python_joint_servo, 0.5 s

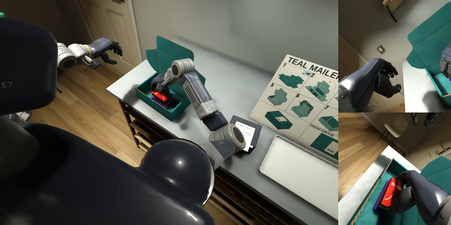R joints 27 58 -62 82 65 -74 -22, 539 -41 881, 0 0 -100, 47 88 0, 83, tips 14 -3 124, 21 95 125, 4 95 125, -13 95 121, -27 89 109. L joints 55 62 -65 110 43 -58 24, 577 164 1038, 47 -17 -87, -82 29 -50, 28, tips 15 -25 124, 21 -68 126, 4 -68 125, -12 -69 121, -28 -71 109. Torso joints 529. Base. Camera -6 -226 1505, 57 16 -80, 23 -97 -3
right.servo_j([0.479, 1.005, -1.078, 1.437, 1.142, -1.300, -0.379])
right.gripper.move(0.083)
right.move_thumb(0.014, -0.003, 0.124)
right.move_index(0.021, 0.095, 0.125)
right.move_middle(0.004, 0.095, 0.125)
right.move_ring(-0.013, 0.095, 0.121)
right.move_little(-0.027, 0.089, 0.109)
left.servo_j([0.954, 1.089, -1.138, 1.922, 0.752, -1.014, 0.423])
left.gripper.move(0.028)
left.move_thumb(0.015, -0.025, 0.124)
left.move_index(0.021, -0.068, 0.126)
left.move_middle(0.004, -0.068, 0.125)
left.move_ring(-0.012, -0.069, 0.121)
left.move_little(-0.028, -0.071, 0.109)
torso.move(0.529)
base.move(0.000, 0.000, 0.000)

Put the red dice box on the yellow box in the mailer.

right.servo_j([0.487, 0.983, -1.087, 1.432, 1.127, -1.281, -0.396])
right.gripper.move(0.090)
right.move_thumb(0.014, -0.007, 0.124)
right.move_index(0.021, 0.099, 0.125)
right.move_middle(0.004, 0.099, 0.125)
right.move_ring(-0.013, 0.100, 0.121)
right.move_little(-0.027, 0.093, 0.108)
left.servo_j([0.955, 1.089, -1.139, 1.922, 0.752, -1.013, 0.423])
left.move_index(0.021, -0.068, 0.125)
left.move_middle(0.004, -0.069, 0.125)
left.move_ring(-0.012, -0.069, 0.122)
left.move_little(-0.028, -0.072, 0.109)
